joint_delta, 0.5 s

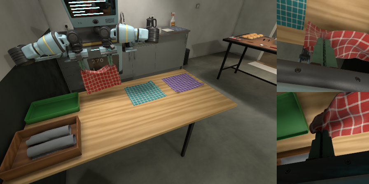R joints 127 43 -73 132 -63 102 -87, 318 -162 293, -4 0 -100, 0 100 0, 2. L joints 131 18 -78 122 -70 97 106, 319 28 292, 5 0 -100, 0 -100 0, 2. Torso joints 425. Base. Camera 1232 -75 681, -77 26 -59, 34 94 -4

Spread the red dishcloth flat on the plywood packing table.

R500500502502505500502498 L500499501500503500503499
